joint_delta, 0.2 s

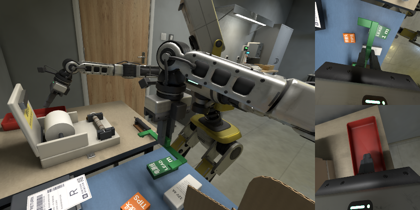R joints 87 21 -74 37 -107 62 6, 734 -241 71, 56 9 -82, 16 -99 0, 0. L joints 110 59 -89 113 106 -103 -24, 385 249 136, 0 0 -100, -98 -19 0, 13. Torso joints 286. Base. Camera 559 528 365, -42 -82 -38, -90 42 8

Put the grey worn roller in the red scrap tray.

R511513510525519521464540 L500500500501500500501487 B500500500
